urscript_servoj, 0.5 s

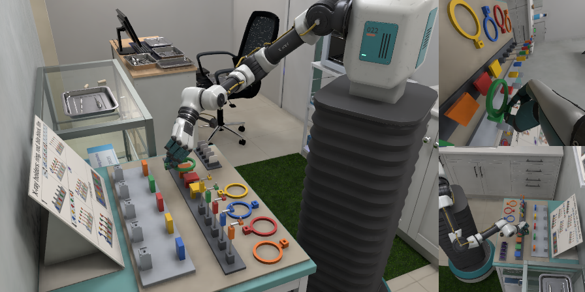R joints -9 50 105 57 -36 -65, 487 -418 104, 57 -35 -74, 53 85 1, 6, tips 15 31 124, 16 59 125, 6 45 63, -10 43 56, -22 42 51. Torso joints 448. Base. Camera 1153 293 686, -69 -54 -48, -61 79 -1
servoj([-0.1582, 0.8747, 1.8346, 0.9905, -0.6321, -1.1268])
rq_move(240)
set_thumb([0.015, 0.031, 0.124])
set_index([0.016, 0.059, 0.125])
set_middle([0.006, 0.045, 0.063])
set_ring([-0.010, 0.043, 0.056])
set_little([-0.022, 0.042, 0.051])
set_torso([0.448])
set_base([0.000, 0.000, 0.0000])

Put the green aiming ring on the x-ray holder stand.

servoj([0.4020, 0.6812, 1.2437, 1.1701, -0.9209, -1.6277])
rq_move(255)
set_thumb([0.016, 0.045, 0.120])
set_index([0.018, 0.046, 0.120])
set_ring([-0.011, 0.043, 0.056])
set_little([-0.021, 0.041, 0.051])
set_base([0.000, 0.000, 0.0002])
